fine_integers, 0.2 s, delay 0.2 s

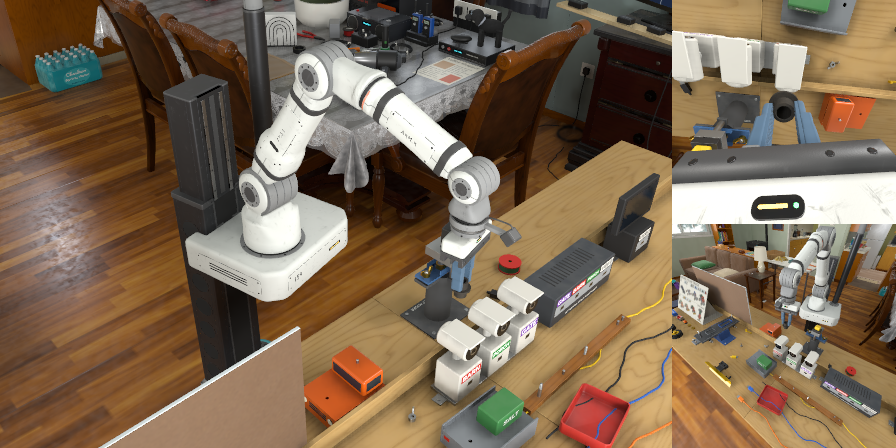R 613 -86 280, -1 0 -100, -3 -100 0, 24. Base. Camera 1006 -1052 1127, -47 67 -57, 82 57 -1
61281,-8561,27960,31408,-530,-80,2376,0,0,0

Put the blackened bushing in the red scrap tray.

61299,-8476,28018,31410,-529,-76,0,6646,157,-530
